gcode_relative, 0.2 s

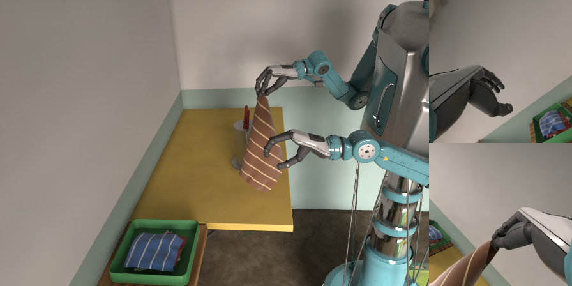R 481 -67 413, 65 18 -74, 70 23 67, 0, tips 14 39 126, 23 48 125, 4 49 126. L 435 260 357, 79 6 -62, -61 -4 -79, 40, tips 15 -19 124, 21 -74 125, 4 -75 125. Base. Camera 440 1079 865, 16 -86 -48, -99 -14 -8

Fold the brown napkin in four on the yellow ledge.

T1 G91 G1 X1.8 Y4.2 Z0.4 A-3.2 B-2.6 C0.3 S0.0
